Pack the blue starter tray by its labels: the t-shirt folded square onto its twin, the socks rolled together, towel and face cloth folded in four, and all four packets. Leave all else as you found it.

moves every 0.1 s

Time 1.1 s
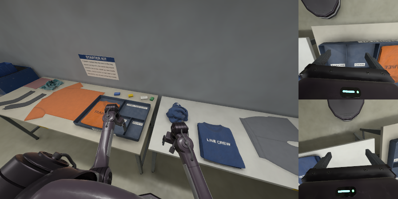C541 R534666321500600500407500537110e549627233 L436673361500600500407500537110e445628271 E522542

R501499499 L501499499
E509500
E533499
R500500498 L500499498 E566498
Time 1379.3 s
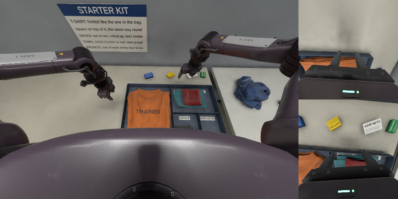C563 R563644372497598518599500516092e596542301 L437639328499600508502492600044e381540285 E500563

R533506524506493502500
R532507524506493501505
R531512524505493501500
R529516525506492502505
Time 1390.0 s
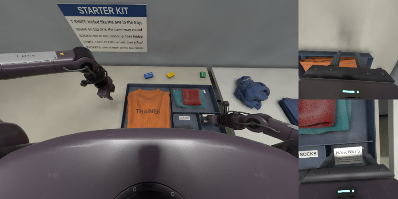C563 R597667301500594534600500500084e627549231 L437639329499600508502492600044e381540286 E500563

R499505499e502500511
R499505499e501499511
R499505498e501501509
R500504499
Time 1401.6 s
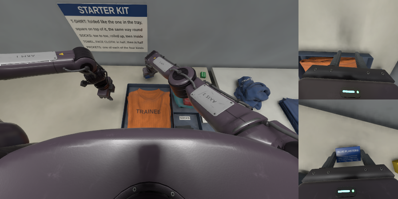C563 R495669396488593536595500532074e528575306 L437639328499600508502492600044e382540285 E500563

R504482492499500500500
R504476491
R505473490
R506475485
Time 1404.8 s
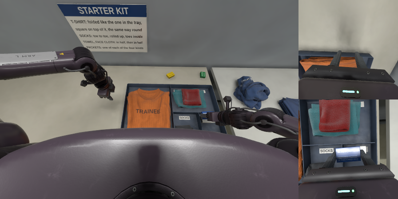C563 R588651299499593537600500503074e626541225 L437639329499600508502492600044e381540286 E500563

R524514464500502500500e491485475
R521513468500502500500
R515509475500502500500
R509505484
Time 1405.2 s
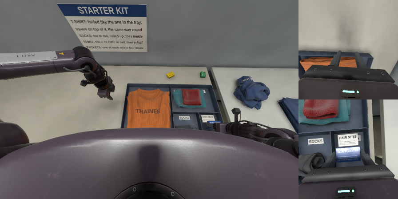C563 R597655287500593537600500500074e622535216 L437639329499600508502492600044e381540286 E500563

R503502493
hold
hold
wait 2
R499500500
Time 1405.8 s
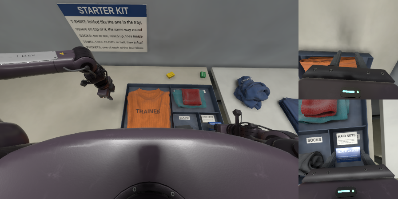C563 R597656286500593537600500500074e622534216 L437639329499600508502492600044e381540286 E500563

R498500501
R498501502
R498500501
hold
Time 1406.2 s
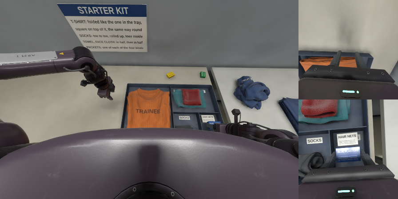C563 R597656287500593537600500500074e622535217 L437639329499600508502492600044e381540286 E500563

R499499499
hold
R499501499
R499504499
R500509500
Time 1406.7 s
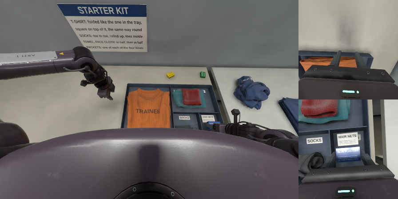C563 R596657287500593537600500500074e623535218 L437639329499600508502492600044e381540286 E500563

R500514500
R499516500
R500514499
R500510499
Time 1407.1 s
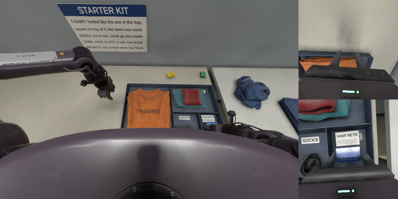C563 R596663288500593537600500500074e625539223 L437639329499600508502492600044e381540286 E500563

hold
R499500499
hold
hold
R499500500
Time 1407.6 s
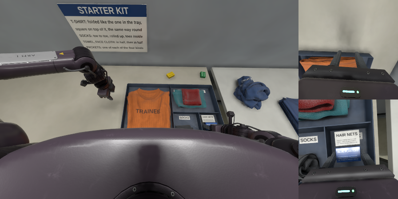C563 R597665288500593537600500500074e625540224 L437639329499600508502492600044e381540286 E500563

R499502500
R500503499
R500504499
R500505499
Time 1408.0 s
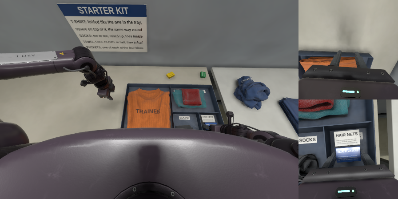C563 R597667288500593537600500500074e626540226 L437639329499600508502492600044e381540286 E500563

R499505499
R499505500
R500504501
R500503502
